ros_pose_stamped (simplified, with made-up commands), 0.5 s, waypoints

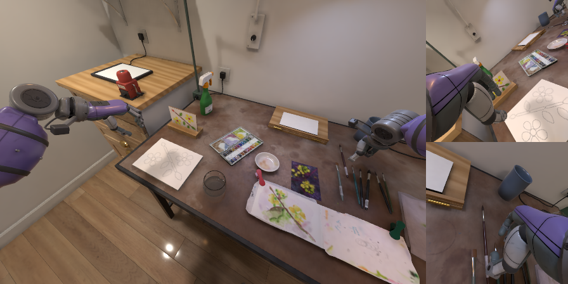R 365 -661 56, -7 10 -99, 31 -94 -12, 23, tips 17 19 107, 17 71 108, 6 44 75, -10 40 66. L 619 131 190, 13 -25 -96, -45 85 -28, 32, tips 15 -23 124, 21 -70 126, 4 -70 125, -13 -71 122. Base. Camera 176 -23 521, 66 -19 -72, -28 -96 0
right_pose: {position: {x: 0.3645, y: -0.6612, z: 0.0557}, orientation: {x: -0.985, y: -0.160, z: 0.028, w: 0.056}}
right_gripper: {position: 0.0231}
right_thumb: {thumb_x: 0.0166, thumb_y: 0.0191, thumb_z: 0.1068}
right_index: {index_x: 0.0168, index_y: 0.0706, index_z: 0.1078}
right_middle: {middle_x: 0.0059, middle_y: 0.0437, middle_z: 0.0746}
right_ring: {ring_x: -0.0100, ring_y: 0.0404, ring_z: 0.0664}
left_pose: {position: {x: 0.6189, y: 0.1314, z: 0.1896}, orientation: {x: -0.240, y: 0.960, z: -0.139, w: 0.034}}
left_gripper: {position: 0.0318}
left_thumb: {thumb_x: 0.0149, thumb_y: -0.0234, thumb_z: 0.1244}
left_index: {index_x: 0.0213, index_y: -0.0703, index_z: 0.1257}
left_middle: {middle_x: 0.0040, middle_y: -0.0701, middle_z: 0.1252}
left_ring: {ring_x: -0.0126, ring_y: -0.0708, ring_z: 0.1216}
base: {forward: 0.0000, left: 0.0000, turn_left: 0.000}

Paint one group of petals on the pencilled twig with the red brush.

right_pose: {position: {x: 0.3735, y: -0.6691, z: 0.0512}, orientation: {x: -0.998, y: 0.056, z: -0.009, w: 0.033}}
right_gripper: {position: 0.0093}
right_thumb: {thumb_x: 0.0174, thumb_y: 0.0278, thumb_z: 0.1060}
right_index: {index_x: 0.0178, index_y: 0.0618, index_z: 0.1070}
right_middle: {middle_x: 0.0066, middle_y: 0.0435, middle_z: 0.0745}
right_ring: {ring_x: -0.0100, ring_y: 0.0404, ring_z: 0.0663}
left_pose: {position: {x: 0.6189, y: 0.1314, z: 0.1895}, orientation: {x: -0.240, y: 0.960, z: -0.139, w: 0.034}}
left_thumb: {thumb_x: 0.0150, thumb_y: -0.0237, thumb_z: 0.1244}
left_middle: {middle_x: 0.0040, middle_y: -0.0702, middle_z: 0.1252}
left_ring: {ring_x: -0.0127, ring_y: -0.0707, ring_z: 0.1215}
base: {forward: 0.0000, left: -0.0001, turn_left: 0.001}
